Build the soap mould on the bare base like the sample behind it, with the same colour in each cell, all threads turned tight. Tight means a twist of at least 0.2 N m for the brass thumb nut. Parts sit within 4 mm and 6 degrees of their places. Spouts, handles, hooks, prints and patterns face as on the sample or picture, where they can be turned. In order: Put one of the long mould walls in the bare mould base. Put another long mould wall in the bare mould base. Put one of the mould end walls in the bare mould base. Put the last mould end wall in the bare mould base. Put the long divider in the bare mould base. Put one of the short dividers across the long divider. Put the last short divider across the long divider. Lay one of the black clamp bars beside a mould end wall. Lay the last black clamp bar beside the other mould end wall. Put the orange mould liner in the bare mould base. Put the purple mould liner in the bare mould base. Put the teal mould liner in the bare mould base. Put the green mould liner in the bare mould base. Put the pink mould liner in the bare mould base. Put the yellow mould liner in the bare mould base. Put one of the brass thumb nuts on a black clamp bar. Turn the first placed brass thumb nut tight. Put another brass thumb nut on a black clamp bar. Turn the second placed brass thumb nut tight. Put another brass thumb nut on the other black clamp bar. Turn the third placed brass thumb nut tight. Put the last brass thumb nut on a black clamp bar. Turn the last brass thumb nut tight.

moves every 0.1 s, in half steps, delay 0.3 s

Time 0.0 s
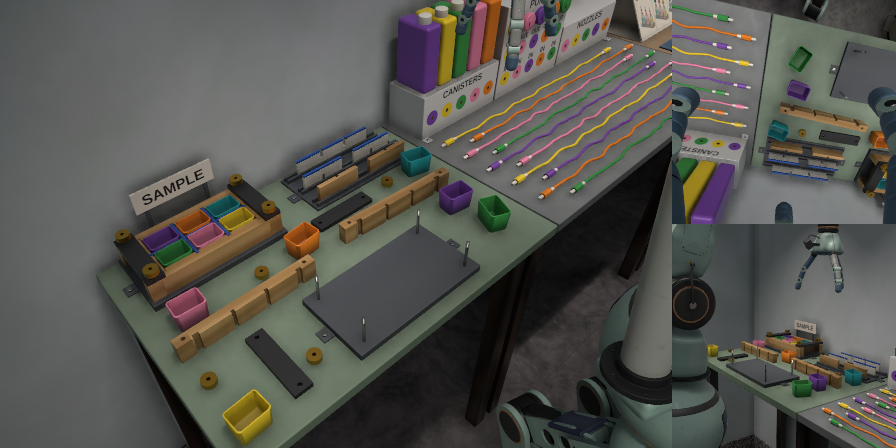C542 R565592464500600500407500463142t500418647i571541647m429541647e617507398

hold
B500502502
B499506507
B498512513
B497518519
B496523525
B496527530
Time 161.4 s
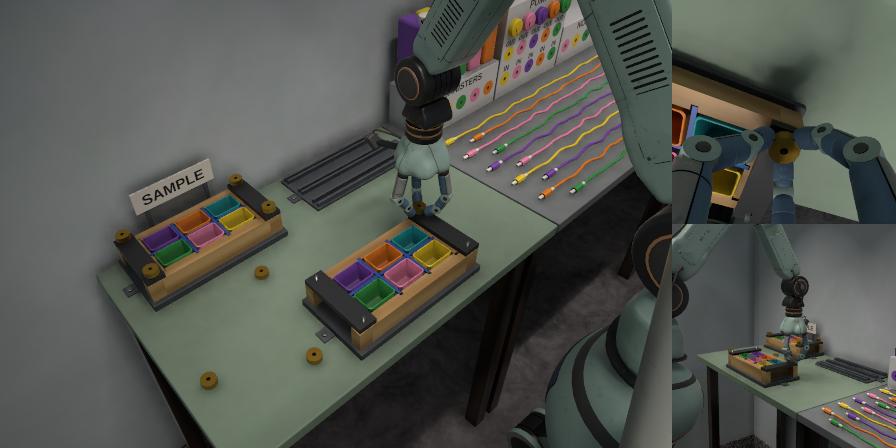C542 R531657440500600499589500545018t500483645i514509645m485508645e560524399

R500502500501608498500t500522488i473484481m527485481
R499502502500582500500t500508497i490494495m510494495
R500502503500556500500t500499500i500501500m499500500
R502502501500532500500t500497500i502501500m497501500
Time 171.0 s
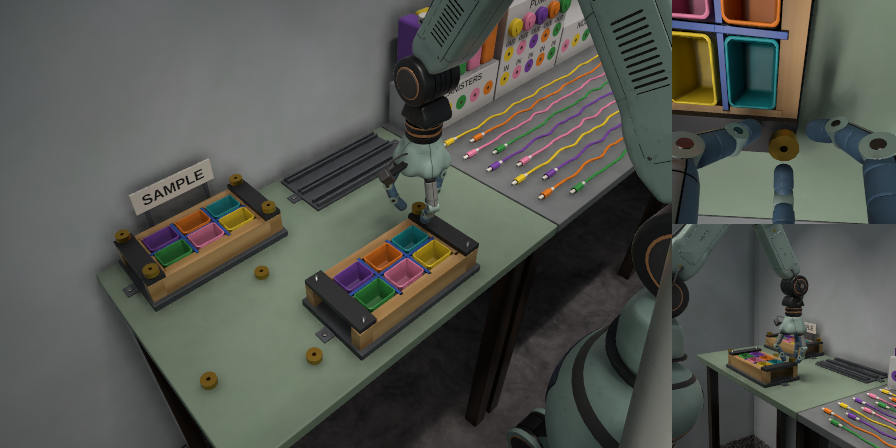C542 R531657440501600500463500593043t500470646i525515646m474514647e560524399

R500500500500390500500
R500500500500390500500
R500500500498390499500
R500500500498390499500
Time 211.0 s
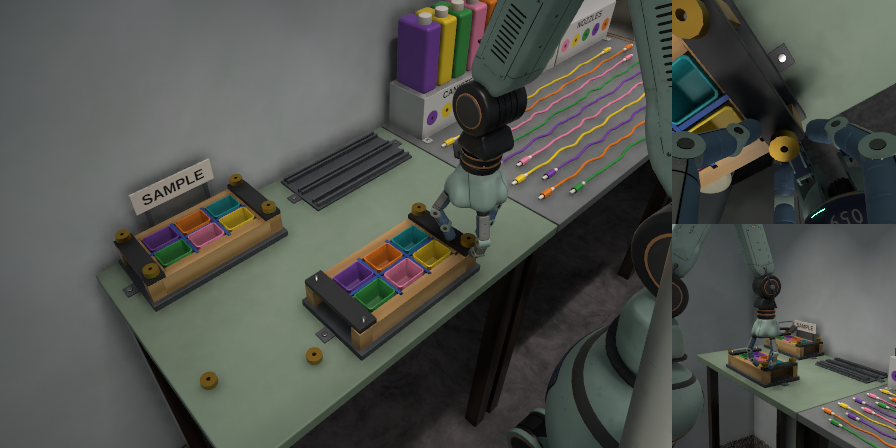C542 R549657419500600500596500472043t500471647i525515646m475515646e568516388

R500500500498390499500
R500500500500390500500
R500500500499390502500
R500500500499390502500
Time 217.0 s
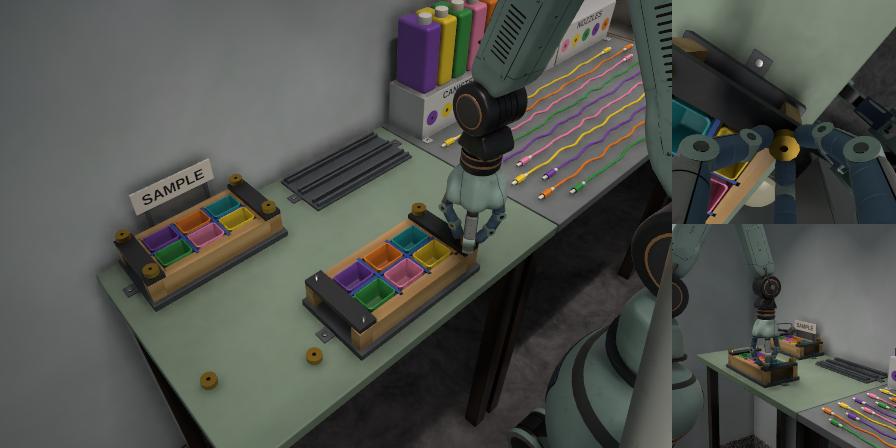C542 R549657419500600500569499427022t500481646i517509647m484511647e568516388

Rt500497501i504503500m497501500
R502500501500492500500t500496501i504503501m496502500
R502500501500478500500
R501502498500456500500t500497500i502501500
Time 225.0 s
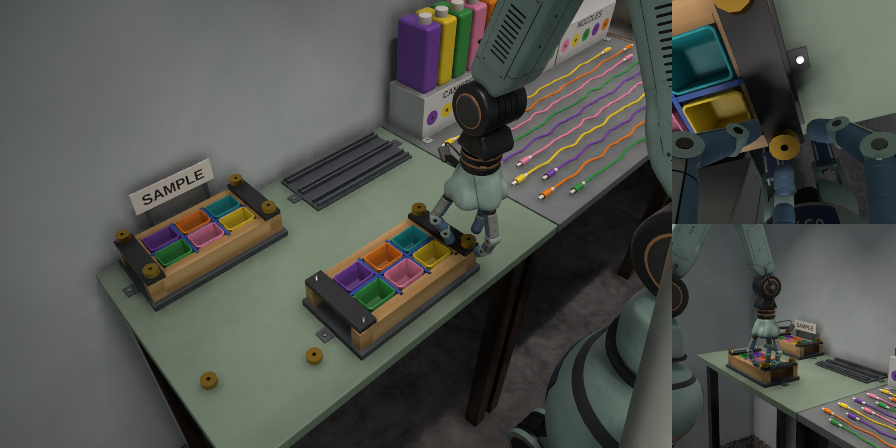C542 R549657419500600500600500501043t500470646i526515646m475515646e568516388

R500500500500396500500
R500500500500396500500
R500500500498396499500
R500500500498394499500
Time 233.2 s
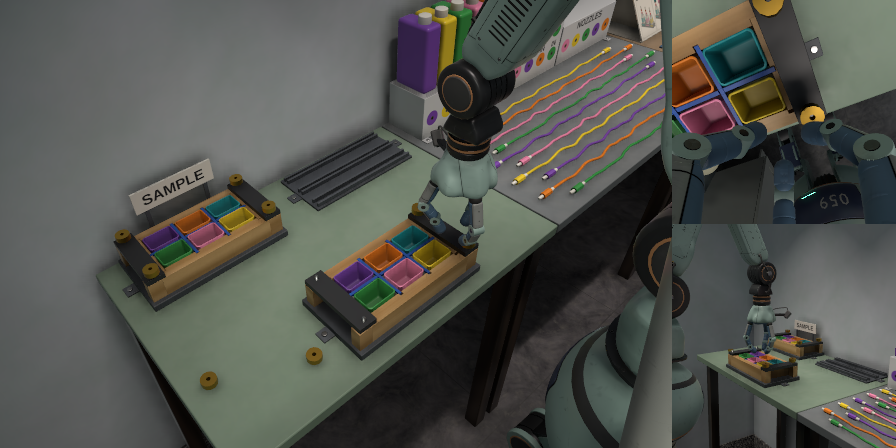C542 R542647414501600500599499487033t500475647i521513646m479512646e572511378

R467506478500416500500
R467506478499412502500
R467506478497412500500
R467506478498414499500
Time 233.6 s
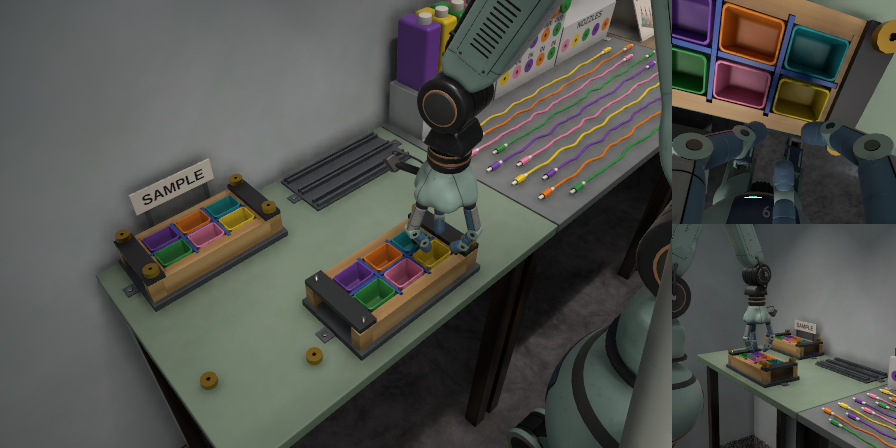C542 R535648409501600501586499551033t500475647i521513646m479512647e569512378

R467506478500412500500
R467506478499412502500
R468506479499414502500
R467506478500414500500
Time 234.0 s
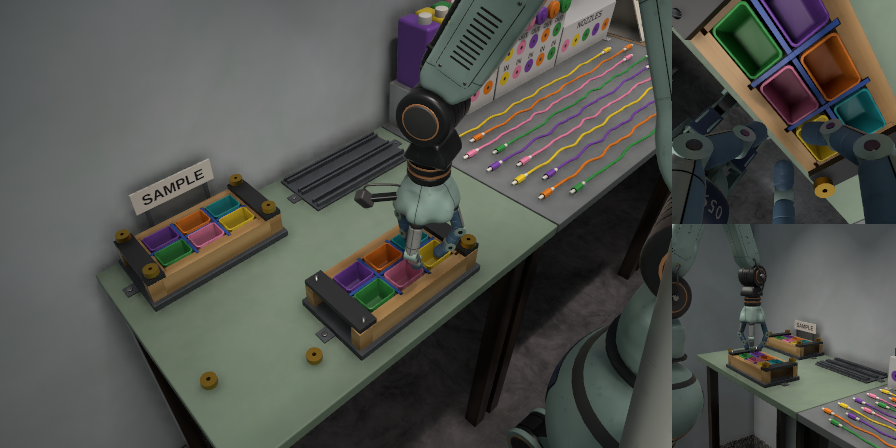C542 R527650404501600501535499594033t500475647i521513646m479512647e566513379

R468506476500414500500
R468506476500412500500
R468506479500414500500
R467506478499414502500
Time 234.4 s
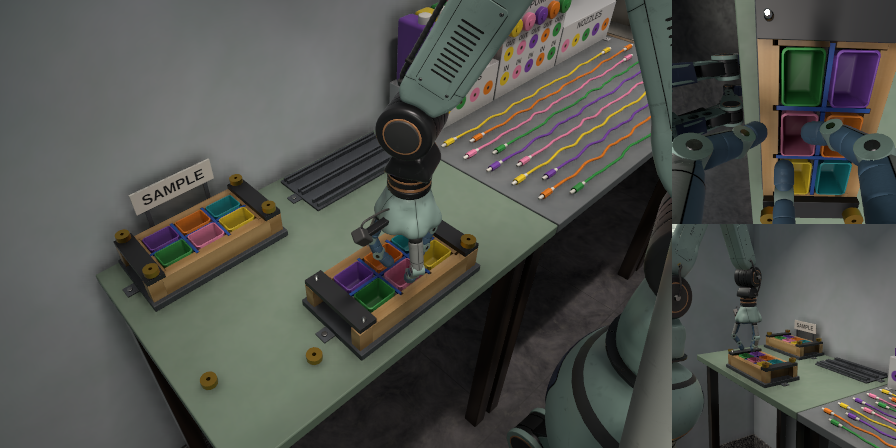C542 R520651399500600501470499595033t500475647i521513646m479512647e561514378

R467506478499414502500
R467506478500412500500
R467506478500414500500
R467506478500412500500
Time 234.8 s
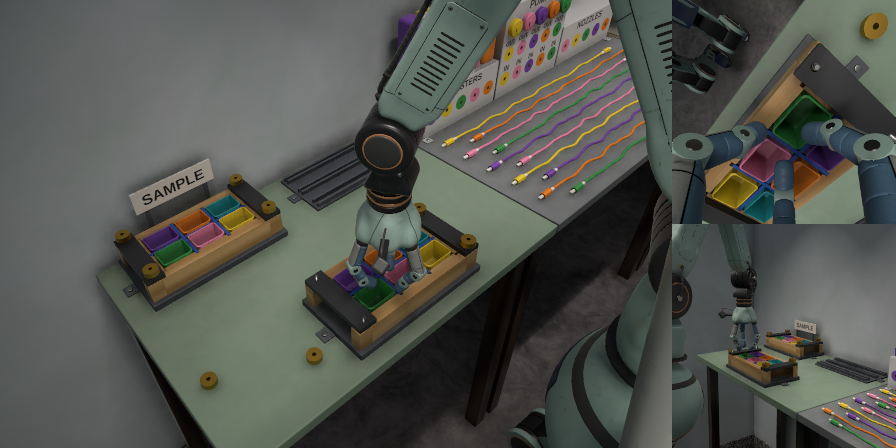C542 R513652394500600500418500557033t500475647i521513646m479512647e557516378

R468506479498414499500
R467506478500412500500
R467506478500414500500
R467504478500414500500
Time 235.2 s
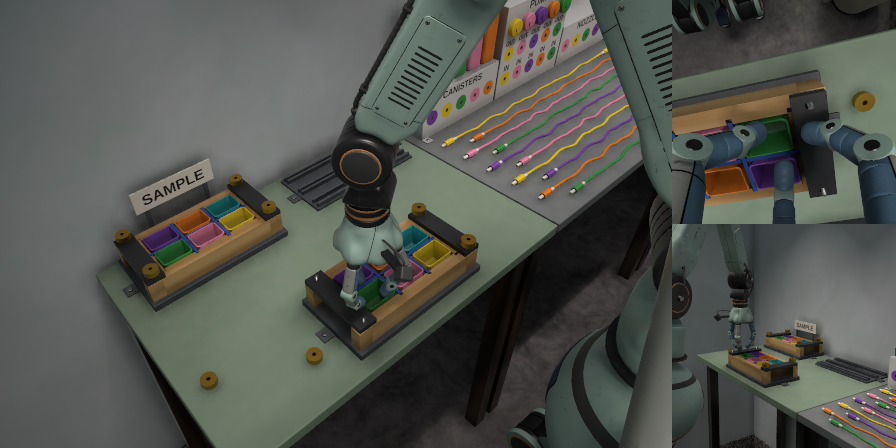C542 R506654389500600500400500494033t500475647i521513646m479512647e552518377

R467506478500412500500
R467506478500414500500
R468506479500416500500
R468506479500412500500
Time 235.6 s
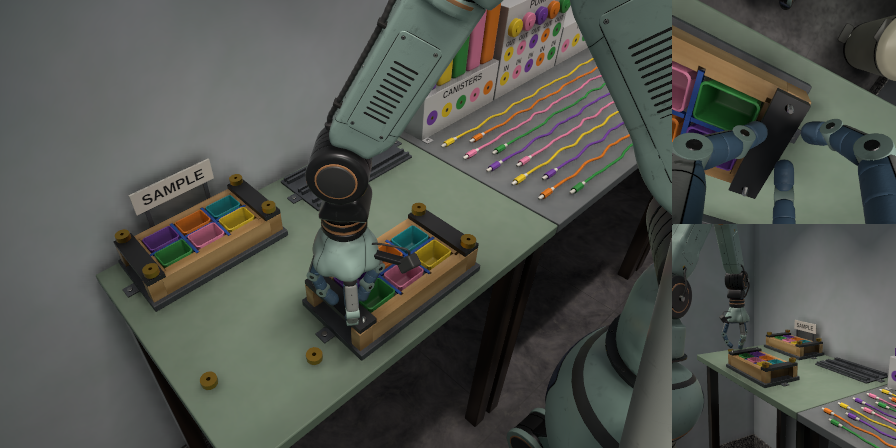C542 R498655384500600500426500433033t500475647i521513646m479512647e547521375

R467508478500412500500
R469516477500418500500
R470524480499420502500
R480528486500444500500
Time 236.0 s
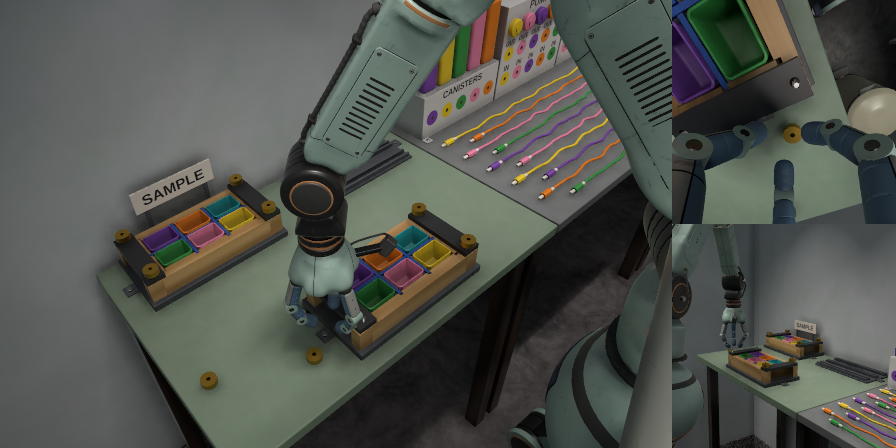C542 R491656379501600500482501402033t500475647i521513646m479512647e542523374

R491526492500472500500
R497516497
hold
R500502500
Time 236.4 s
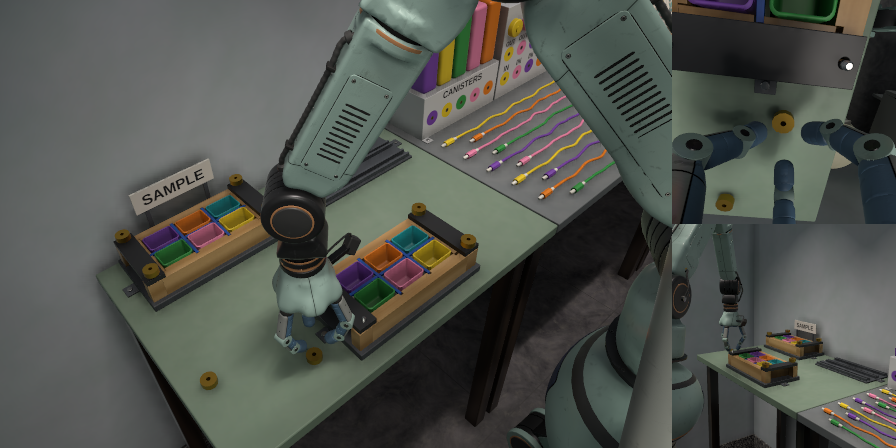C542 R486662375501600501531500405033t500475647i521513646m479512647e536528372

R500500500500500500500
R500500500
R500510500
R500522500
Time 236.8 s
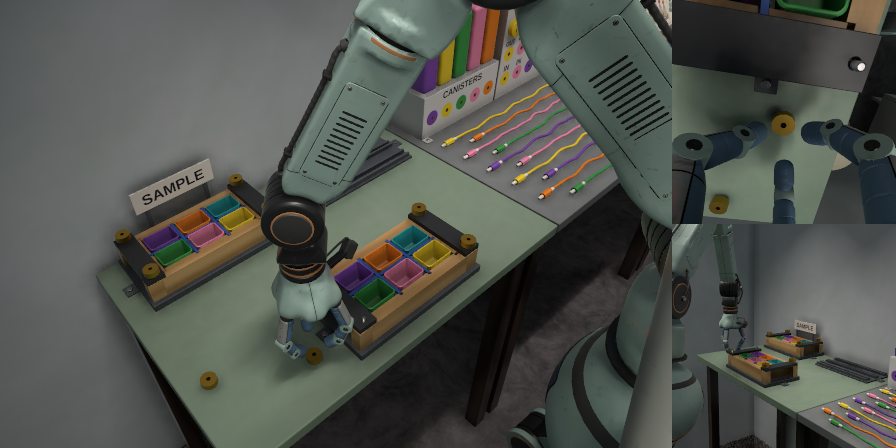C542 R485663375501600500533500406033t500475647i521513646m479512647e534529372

R497534500
R497542500
R500538500499498502500
R500530500t500504500i498499501m503498500
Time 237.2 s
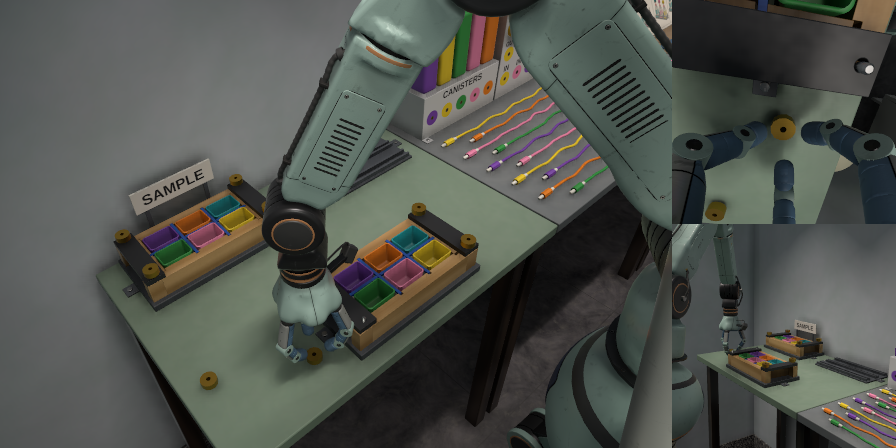C542 R485666375501600500533500406033t500475647i521513646m479512647e533530373

R500518500500500500500t500506500i497498501m504498500
Rt500506500i496498500m504498500
R501504498t500505500i495497500m504498500
Rt500505500m504497500
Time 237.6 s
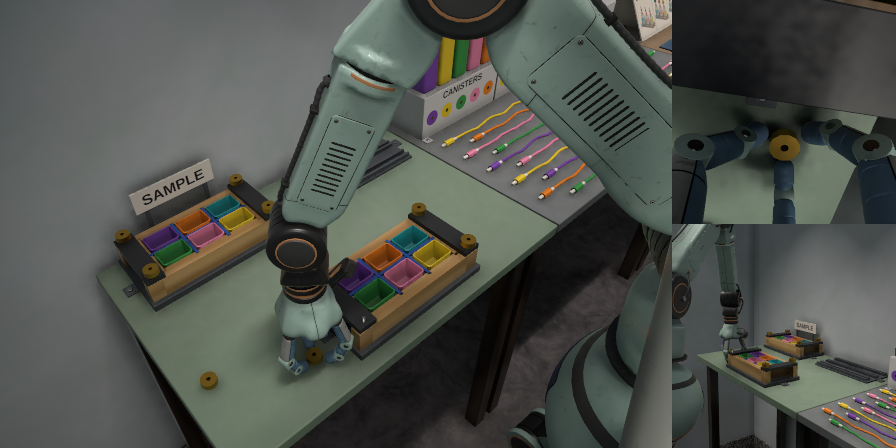C542 R485674375500600500534500406030t500478647i521512647m480512647e528535374

Rt500501500i498499500m500499500
Rt500510495i488493493m512493493
Rt500521488i474485483m526485483
Rt500530480i465479470m536480470
hold
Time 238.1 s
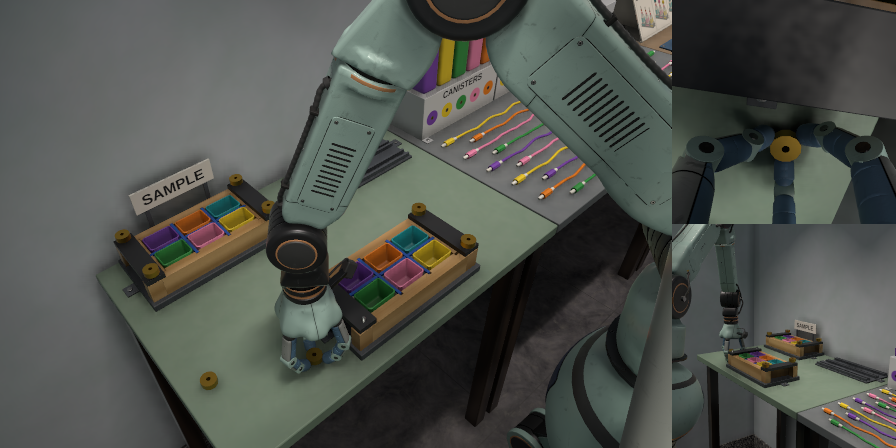C542 R485674375500600500534500406022t500482647i518510647m483510647e528536374

hold
R500488500t500528482i466480472
R502472501
R501450511500492500500
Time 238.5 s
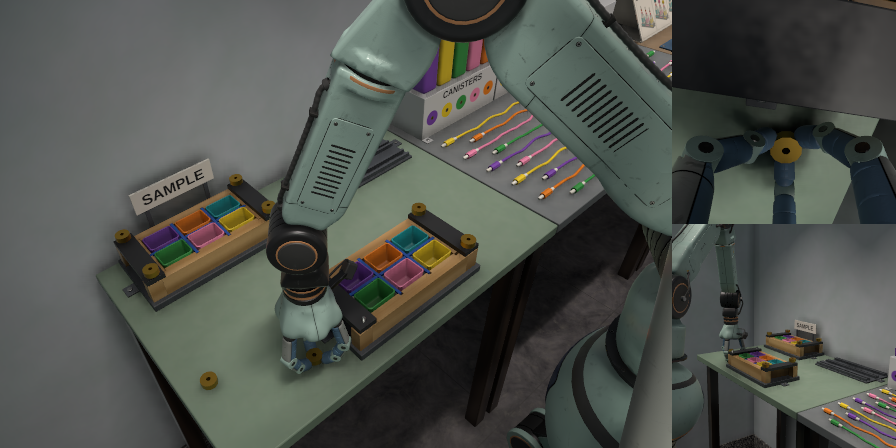C542 R485674375500600500534500406018t500485645i516509645m485509645e527536374

R501432527500482500500
R502428551500464500500
R504434573500446500500
R503440583500440500500
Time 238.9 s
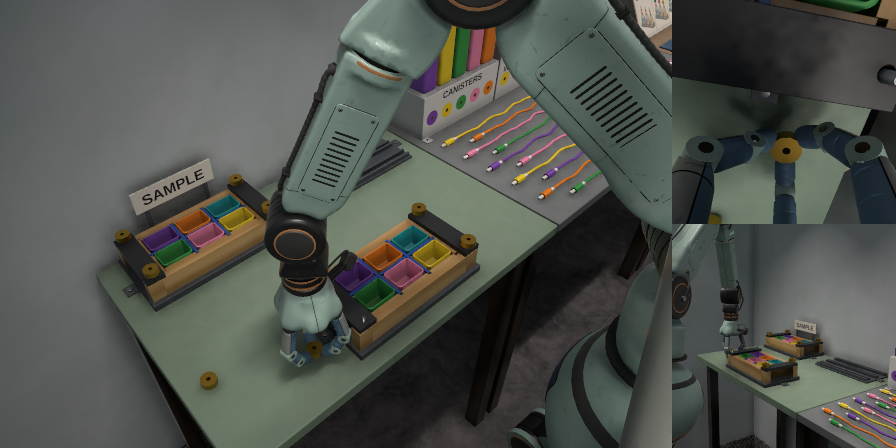C542 R485668376500600500536500407018t500485645i516509645m485510645e531532374

R502444582501440498500
R502458567501450498500
R500474550500464500500
R501496530500478500500
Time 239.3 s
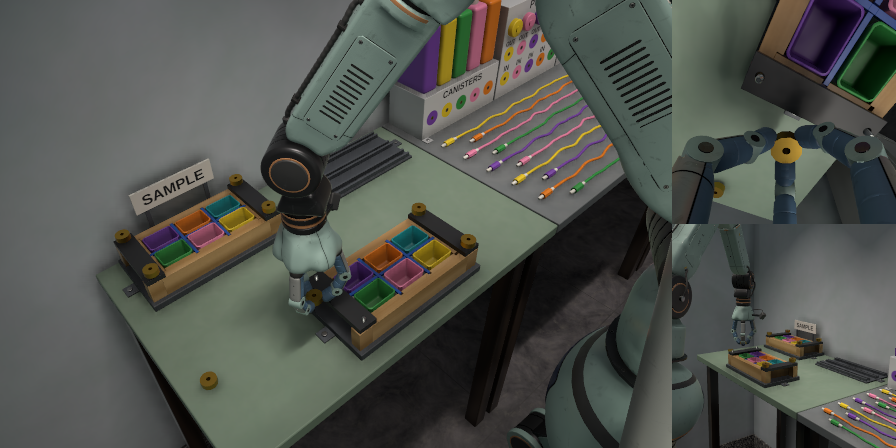C542 R486653390500600500566500425018t500485645i516509645m485510645e541525378

R501512514501490498500i465480472m534479472
R500512503
hold
R500500500
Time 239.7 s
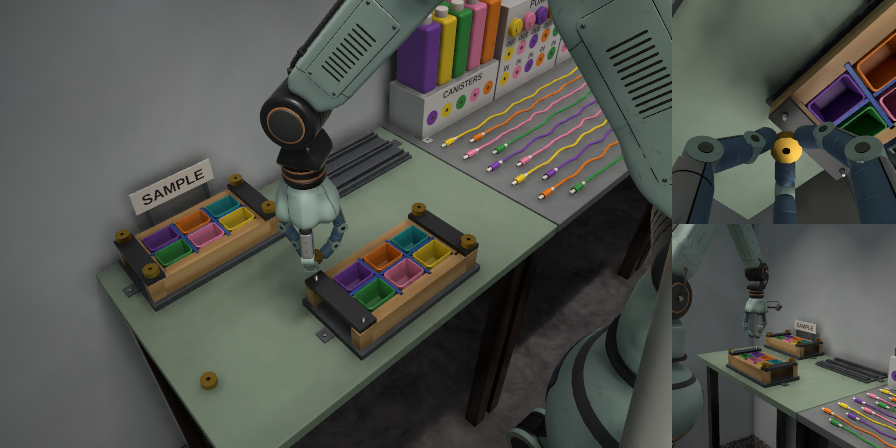C542 R486647402500600499585499447018t500485645i516509645m485510645e544524381

hold
hold
hold
R500510500
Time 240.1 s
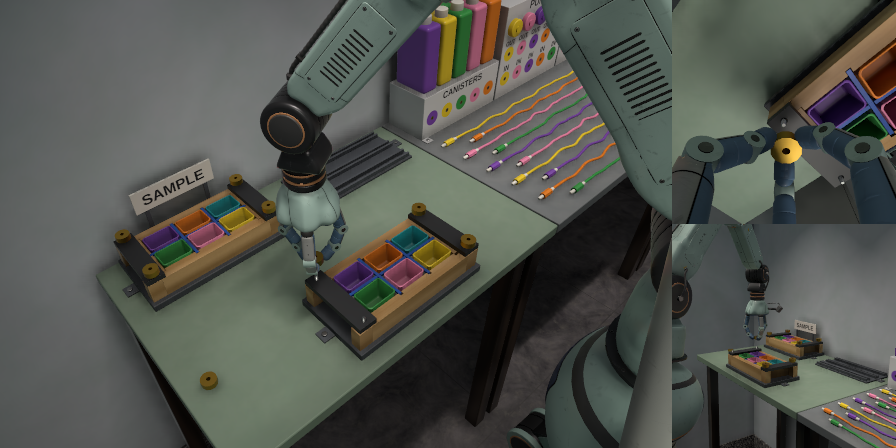C542 R486649402501600500585499448018t500485645i515510645m485509646e543525381

R500520500
R497526500
R497530500
R500524500
R500518500
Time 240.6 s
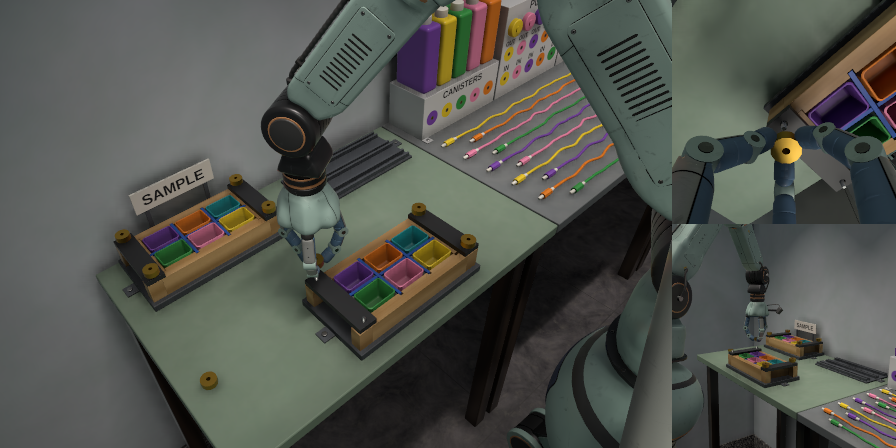C542 R486651402501600500585499448018t500485645i515510645m485509646e542526382

R500512500
R500510500
hold
hold
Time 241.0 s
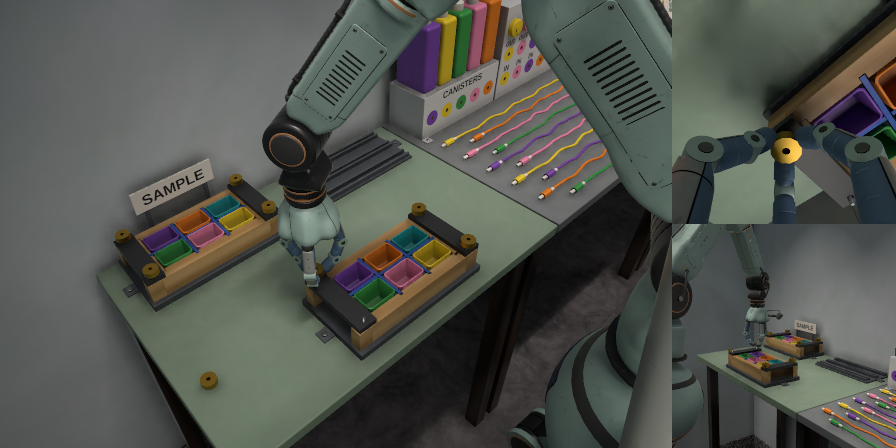C542 R486656402501600500585499448018t500485645i515510645m485509646e539529383

hold
R500504500499522502500
R500504500499550502500
R500504500500578500500
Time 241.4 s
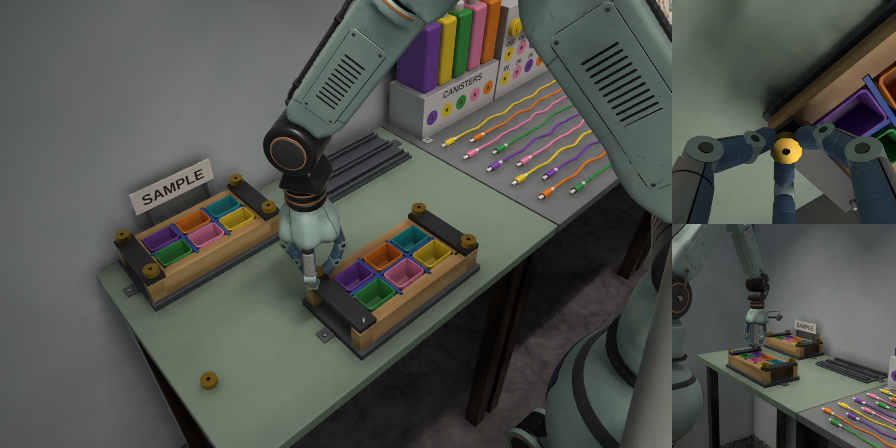C542 R486657402501600500585499448018t500485645i515510645m485509646e539529383

R500504500501598498500
R500504500500608500500
R500504500500612500500
R498502499500614500500
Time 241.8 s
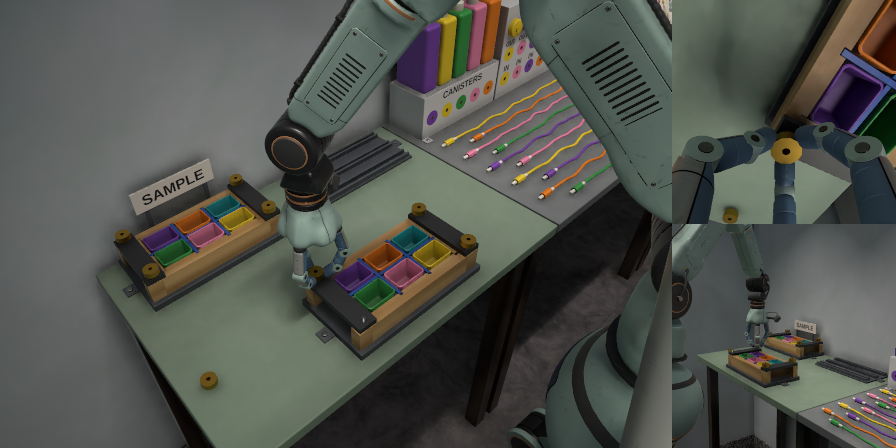C542 R486657402500600500555500417018t500485645i516510645m485509646e539529384

R498502499500612500500
R498504499500610500500
R498504499500612500500
R497502500500612500500
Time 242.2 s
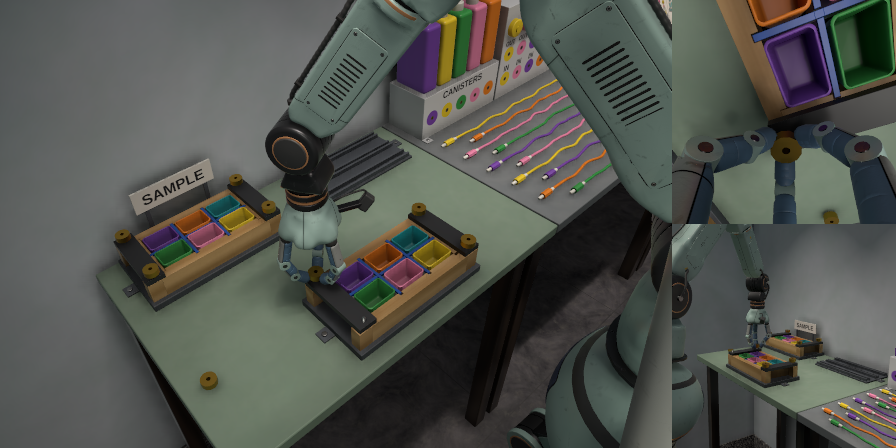C542 R486657403500600500475500403018t500484645i516509645m486509645e539529383

R496502499500612500500
R496502499500612500500
R496502499499614502500i464482472
R496502499499612502500
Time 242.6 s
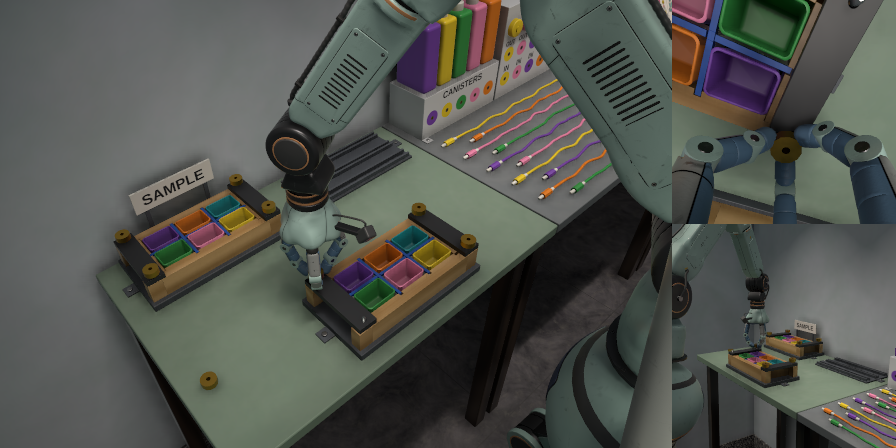C542 R486657403500600500412501453018t500484645i516508645m486509645e539529383

R494502501500610500500
R494502501500612500500
R496502502502612501500
R496502502502610501500
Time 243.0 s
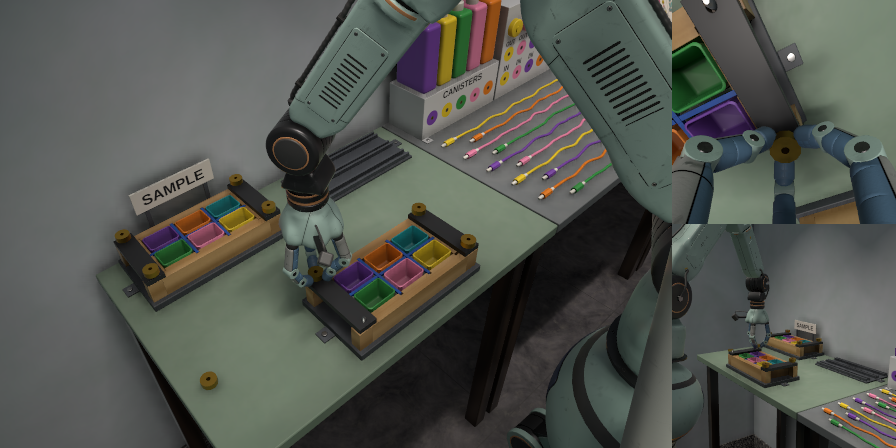C542 R486657402501600500406501535018t500484646i516509645m486509645e539529383

R496502502499610502500
R496502502499612502500
R496502502500614500500
R497502503500612500500
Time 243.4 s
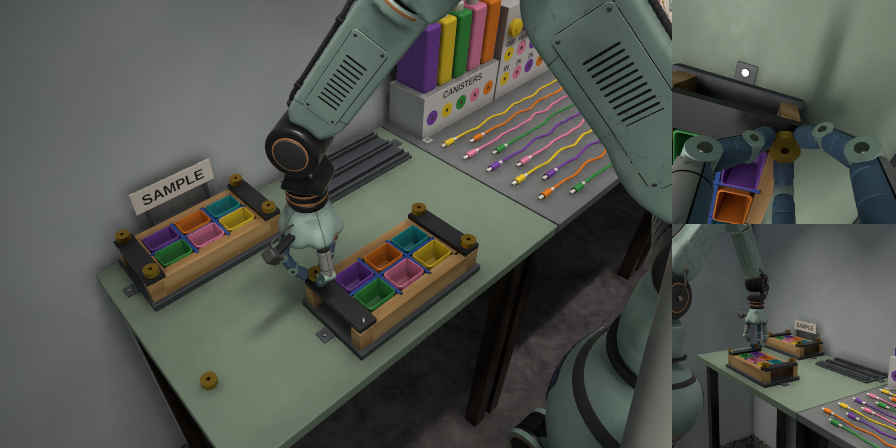C542 R486657402501600500463500593018t500484646i515509645m485508645e539529383

R497502503502610501500
R497502503502610501500
R497502503500612500500
R497502503500612500500
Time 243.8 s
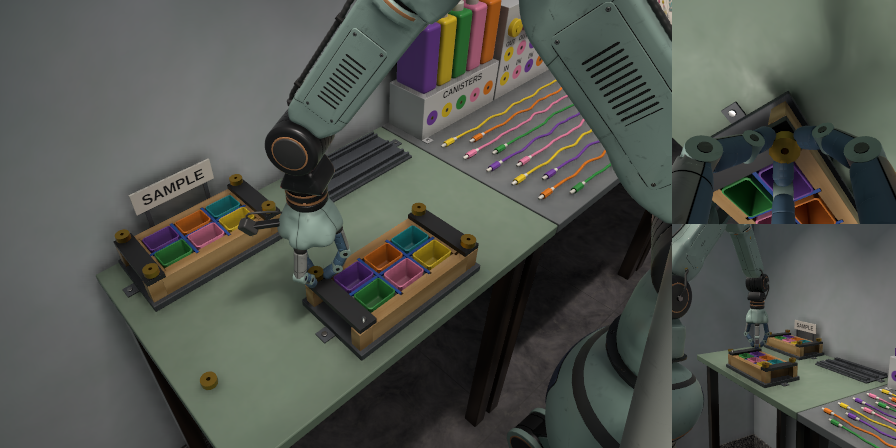C542 R486657402500600499545500589018t500484646i515509645m485508646e539529383

R497502503500606500500t500522488i473485481m528485480
R499502502500584500500t500508497i490494495m511494495
R500502503500558500500t500499500i501500500m499500500
R499502502500530500500t500497500i503501500m498501500
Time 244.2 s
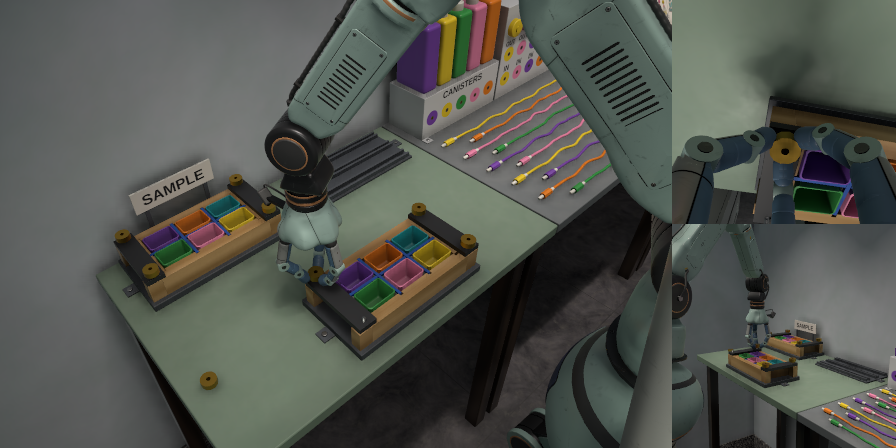C542 R486657402500600500596500527018t500484645i515510645m484508646e539529383

Rt500495500i504502500m497502500
R500502500t500492500i506503500m495503500
Ri505502501m495503500
Rm497502500
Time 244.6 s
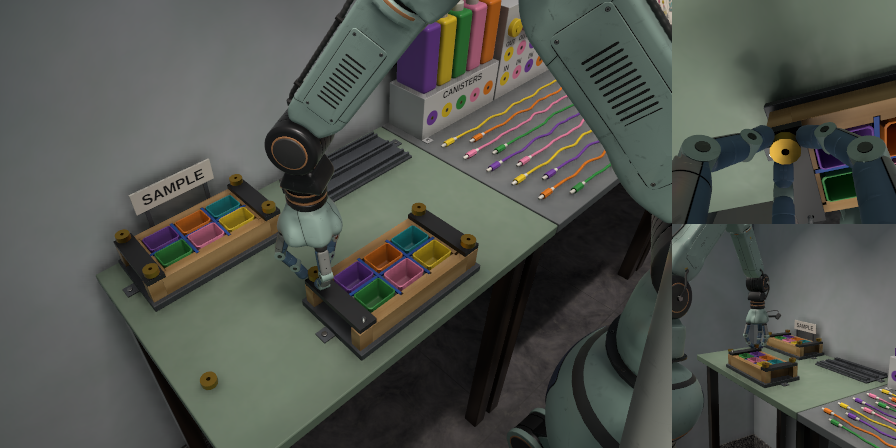C542 R486657402500600499600500491024t500481646i517511646m482510646e539529384

R500498500501494498500t500495500i504502500m496503500
R503496500501478498500i504502500
R504496498500454500500
R501498498500426500500
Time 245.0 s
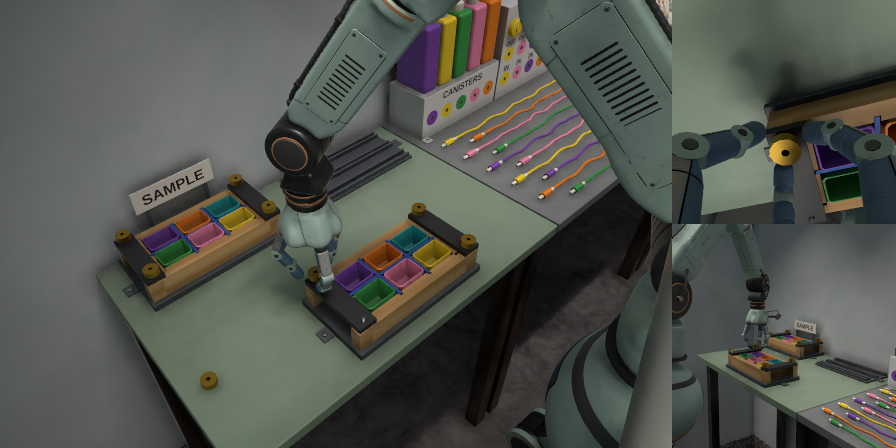C542 R486658402500600500600500492036t500474646i522513646m477513646e539529384

R500500500500406500500
R500500500500394500500
R500500500500392500500
R500500500500392500500
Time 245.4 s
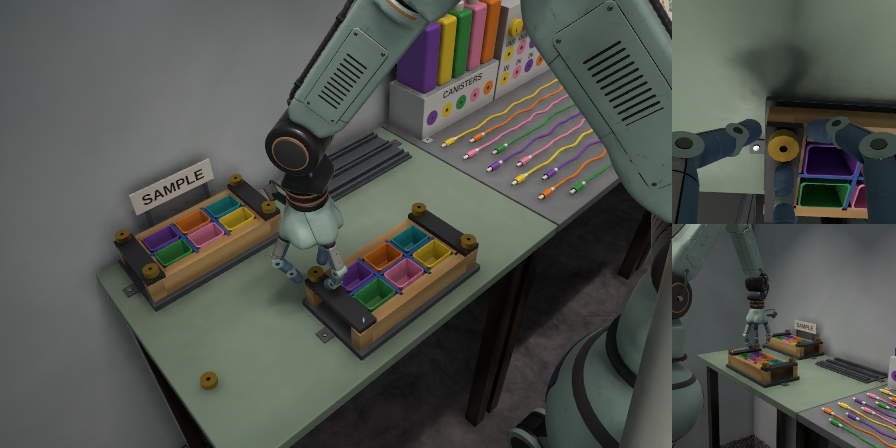C542 R486657402501600500594499534043t500470646i526515646m474515646e539529383

R500500500500394500500
R500500500498392499500
R500500500498390499500
R500500500500392500500
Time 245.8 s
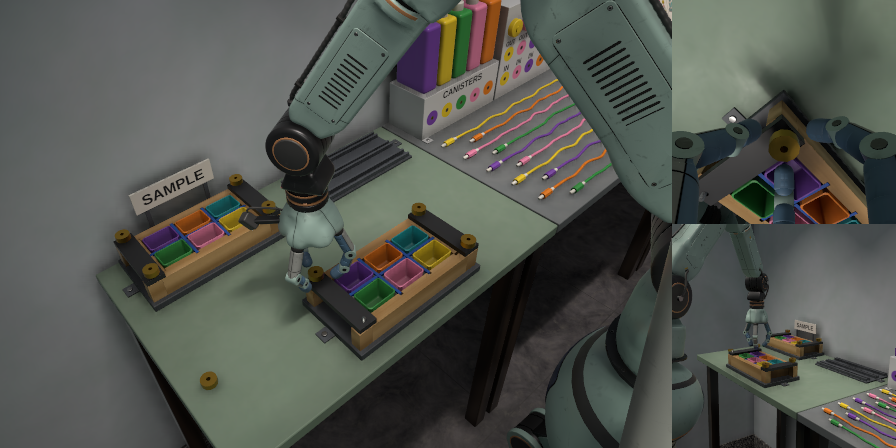C542 R486657402500600501540499592043t500470646i526515646m474515646e539529383

R500500500500392500500
R500500500500390500500
R500500500500390500500
R500500500500392500500
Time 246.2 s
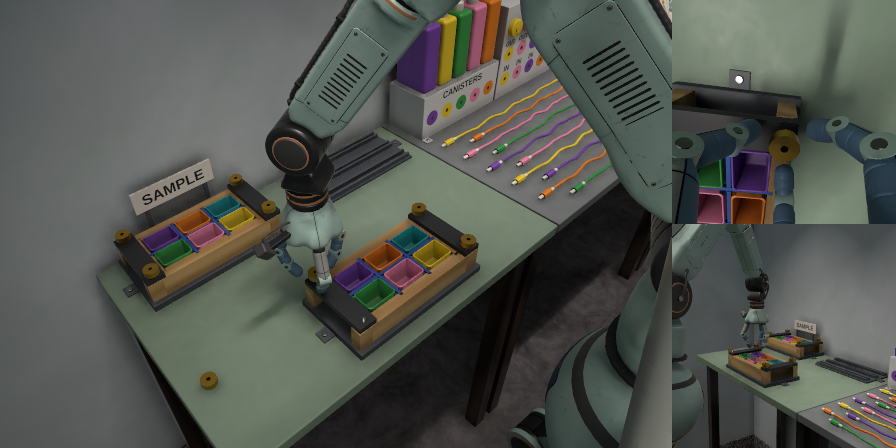C542 R486657402500600500460500592043t500470646i526515646m474515646e539529383

R500500500500392500500
R500500500501394498500
R500500500501390498500
R500500500498390499500
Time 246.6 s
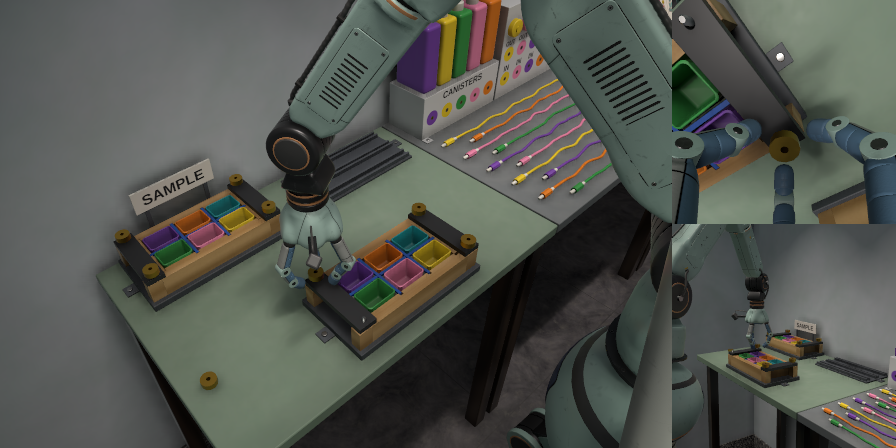C542 R486657402500600500405500532043t500470646i526515646m474515646e539528383

R500500500498392499500
R500500500500392500500
R500500500500392500500
R500500500500392500500
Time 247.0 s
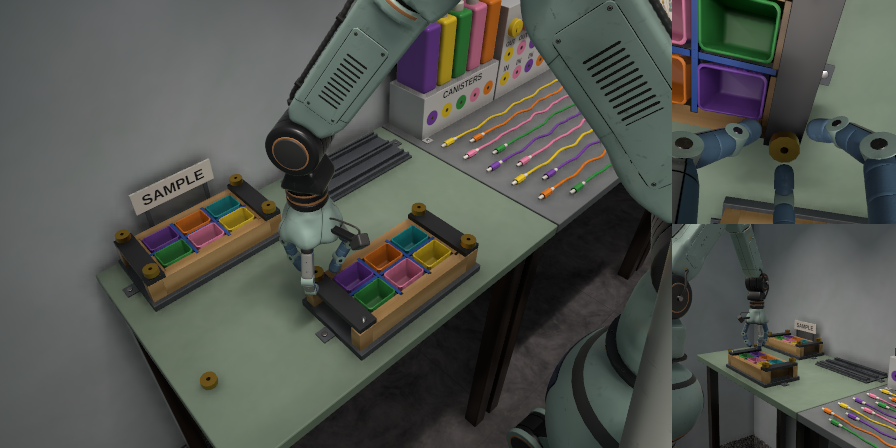C542 R486657402501600500412501452043t500470646i526515646m474515646e539529383

R500500500500392500500t500504500i496498500m504498500
R500500500500392500500
R500500500500392500500i496498500m504498500
R500500500500392500500t500504500i496498500m504497500
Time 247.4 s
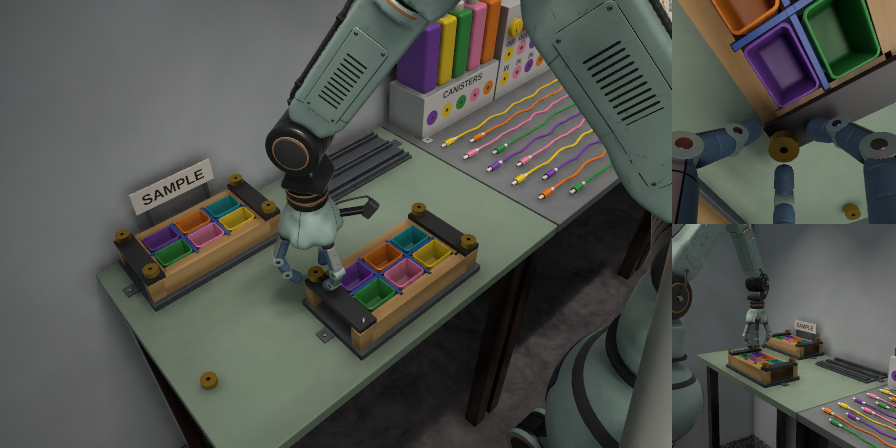C542 R486657402500600500476500403043t500470646i526515646m474515646e539529383

R500500500500398500500i496498500m504497500
R500500500500410500500t500504500i496498500m504497500
R500500500500434500500t500504500i496497500m504498500
R500500500500466500500i496497500m504498500
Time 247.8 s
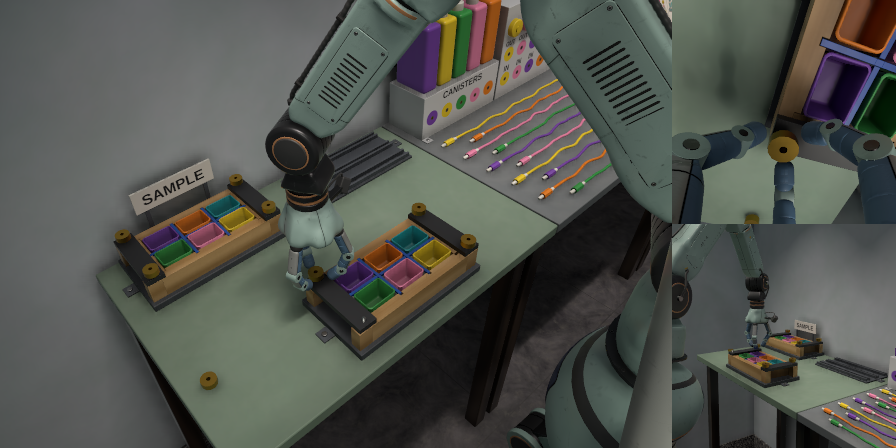C542 R486657402500600500555500417032t500476646i521512646m479512646e539529383

R500500500500496500500t500504500i496497500m504498500
R500500500500512500500t500501501i496498500m501500500
R500500500500526500500t500509496i488493493m513493493
R500500500500546500500t500520489i474485482m526484482
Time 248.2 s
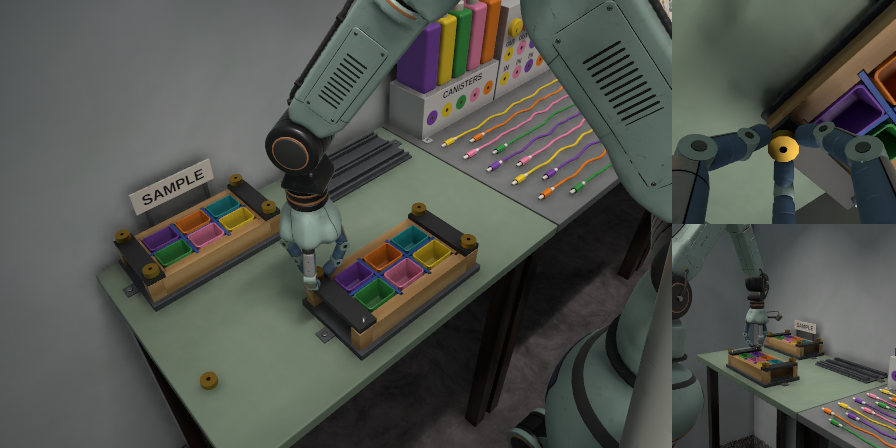C542 R486657402501600500583500444023t500480646i517510647m483510647e539529383

R500500500500568500500t500524486i470484478m530482478
R500500500500590500500t500520489i474486482m526484482
R500498500500602500500t500521488i473486480m527483480
R500498500500608500500t500522487i471485478m528482478
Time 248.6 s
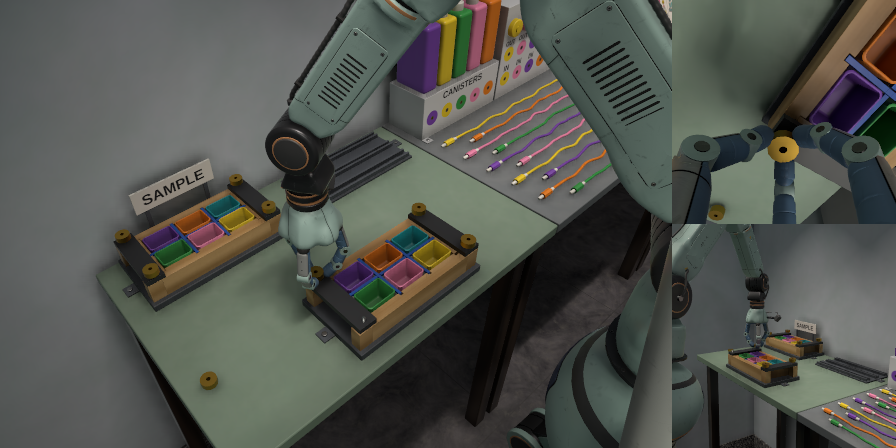C542 R486657402501600500565500424019t500482646i515508646m485509646e539529383

R500498500500608500500t500525485i468483475m531481475
R500498500500606500500t500527482i466481471m534479470
R500498500501608498500t500527483m534479471
R500498500501610498500
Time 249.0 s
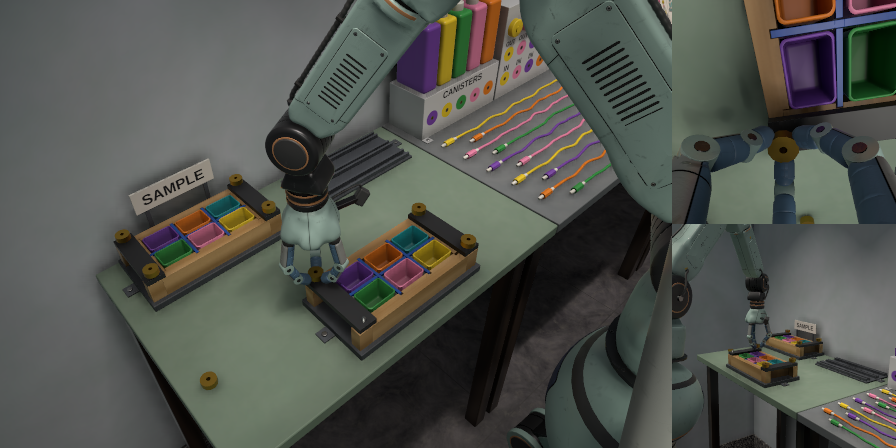C542 R486657402500600500493500400018t500482645i515508646m485509646e539529383

R502498501502608501500
R502498501502608501500
R502498501500610500500
R502498501500610500500
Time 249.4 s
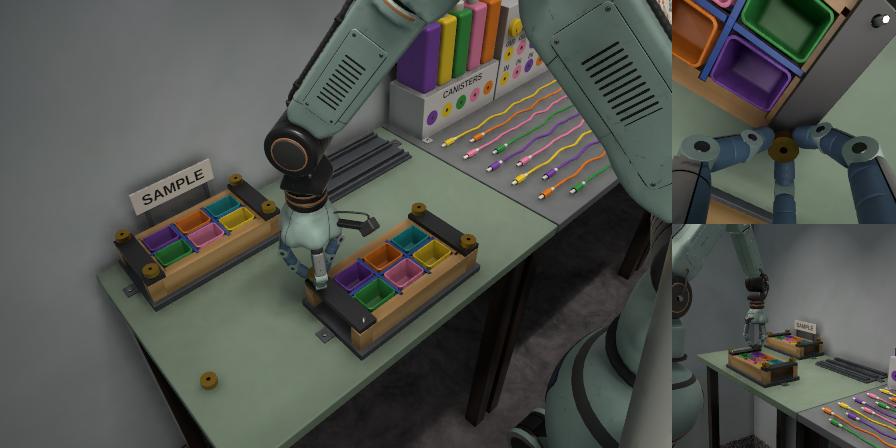C542 R486657402501600500423501437018t500483645i515508646m485509646e539529383

R502498501500608500500
R502498501500608500500
R502498501500608500500
R502498501500606500500i465482471m533478471
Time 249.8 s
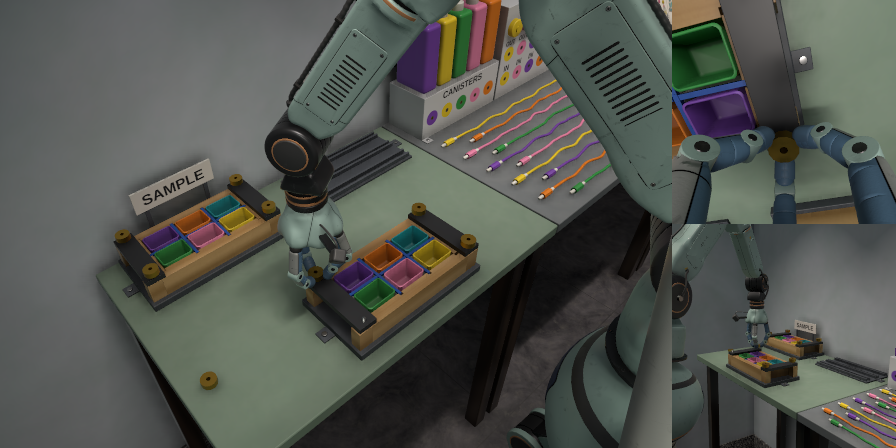C542 R486657402501600501401501514018t500483645i515508646m485509646e539529383

R502498501500610500500
R502498501502610501500
R503498500502608501500
R503496500500608500500
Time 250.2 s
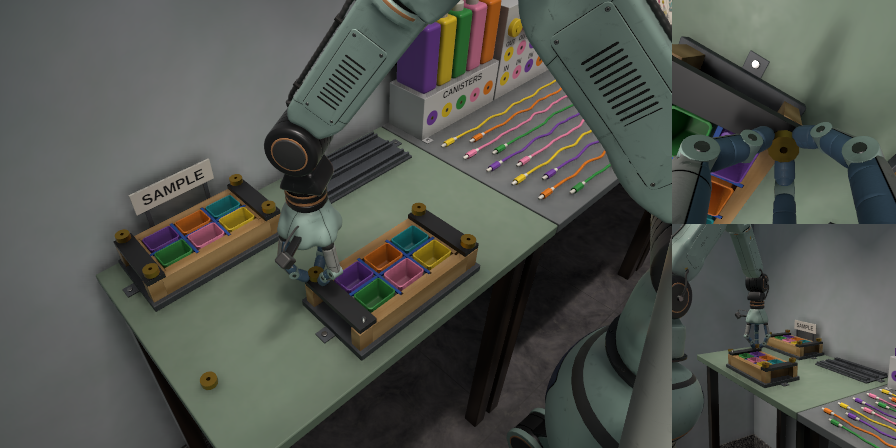C542 R486657402501600500442500582018t500483645i515508646m485509646e539529383

R502496501500608500500
R501498498500610500500
R501498498500608500500
R502496501500608500500
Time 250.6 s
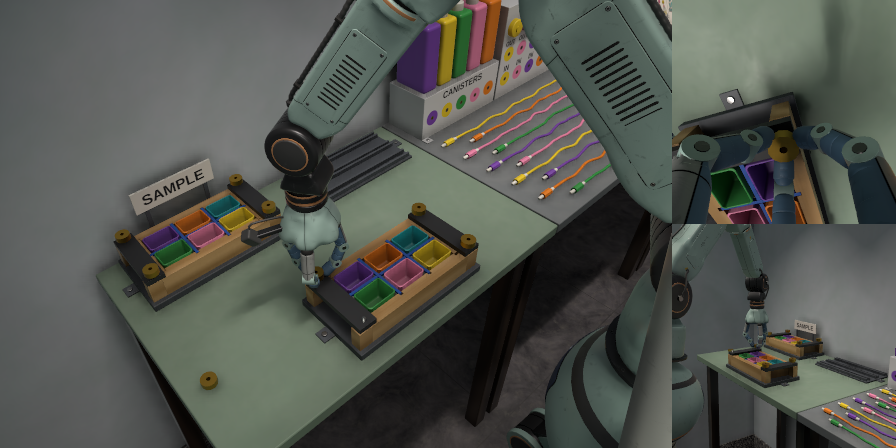C542 R486657402501600500521499598018t500483645i514508646m485508646e539529383

R501496498502608501500
R501498498502608501500
R500496500500598500500t500516492i479489487m521487487
R500496500500572500500t500501499i498499499m502498499
